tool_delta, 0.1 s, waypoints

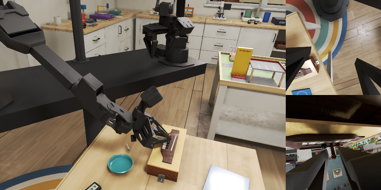R 88 400 493, 83 52 21, -28 5 96, 15. L 70 220 724, -3 100 7, 80 -2 60, 66. Camera 1228, 2 47 88, 100 -4 0

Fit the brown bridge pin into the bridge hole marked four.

R500500500501500500499 L500500500500500500500
